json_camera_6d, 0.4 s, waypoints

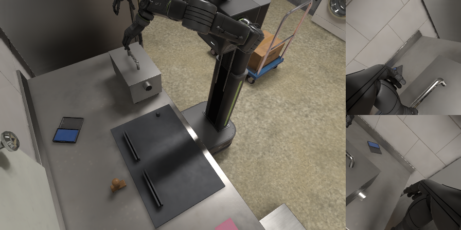R -255 -562 1167, 0 57 82, -87 40 -28, 81, tips 13 -10 103, 18 89 104, 3 90 105, -11 90 102, -24 88 86. L -184 -334 1023, 0 57 82, 91 -33 24, 50, tips 12 -8 105, 17 -70 105, 3 -70 105, -11 -71 102, -23 -87 86. Base. Camera 934, 0 -57 -82
{"right": {"position": [-0.255, -0.562, 1.167], "rotation": [0.488, 0.718, -0.497, -0.873, 0.403, -0.275], "gripper": 0.081, "thumb": [0.013, -0.010, 0.103], "index": [0.018, 0.089, 0.104], "middle": [0.003, 0.090, 0.105], "ring": [-0.011, 0.090, 0.102], "little": [-0.024, 0.088, 0.086]}, "left": {"position": [-0.184, -0.334, 1.023], "rotation": [-0.410, -0.752, 0.517, 0.912, -0.335, 0.236], "gripper": 0.050, "thumb": [0.012, -0.008, 0.105], "index": [0.017, -0.070, 0.105], "middle": [0.003, -0.070, 0.105], "ring": [-0.011, -0.071, 0.102], "little": [-0.023, -0.087, 0.086]}, "base": [0.000, 0.000, 0.000]}

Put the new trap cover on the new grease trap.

{"right": {"position": [-0.255, -0.562, 1.167], "rotation": [0.488, 0.719, -0.495, -0.873, 0.402, -0.276], "gripper": 0.081, "thumb": [0.013, -0.010, 0.103], "index": [0.018, 0.089, 0.104], "middle": [0.003, 0.090, 0.105], "ring": [-0.011, 0.090, 0.102], "little": [-0.024, 0.088, 0.086]}, "left": {"position": [-0.168, -0.337, 0.996], "rotation": [-0.410, -0.750, 0.519, 0.912, -0.338, 0.231], "gripper": 0.049, "thumb": [0.012, -0.008, 0.104], "index": [0.017, -0.070, 0.105], "middle": [0.003, -0.070, 0.106], "ring": [-0.010, -0.071, 0.102], "little": [-0.023, -0.086, 0.087]}, "base": [0.000, 0.000, 0.000]}
